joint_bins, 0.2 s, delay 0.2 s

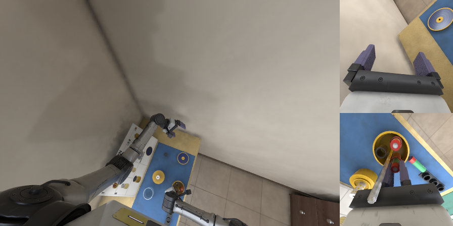R joints 7 19 -95 89 -3 -78 -44, 97 -57 70, 15 -13 -98, -66 -75 0, 17. L joints 10 2 -11 74 58 -74 34, 460 51 209, 7 -80 -59, -56 46 -69, 94. Torso joints 689. Base. Camera 216 21 1014, 39 15 -91, 35 -94 0

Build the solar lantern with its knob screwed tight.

128 127 128 127 128 128 128 0 128 128 128 128 128 128 128 255 128 128 128 128
